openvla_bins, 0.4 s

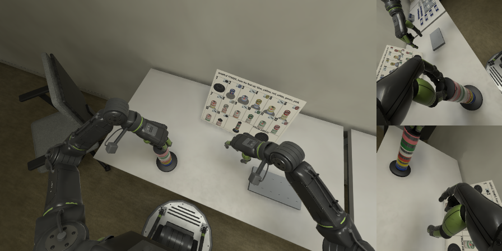R 183 109 657, 0 44 90, -68 -66 32, 41, tips 15 8 124, 15 85 125, 6 43 74, -10 40 66, -22 39 60. L -111 79 652, 1 43 90, -97 -22 11, 14, tips 15 -30 124, 23 -59 125, 6 -60 125, -10 -43 56, -22 -41 51. Base. Camera 877, 0 -44 -90

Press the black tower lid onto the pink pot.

128 128 128 128 128 128 110 128 128 128 128 128 128 128 128 128 128 128 128 128 128 128 128 128 130 128 128 128 0 129 126 127 128 129 127 128 129 127 128 128 128 128 128 128 128 128 128
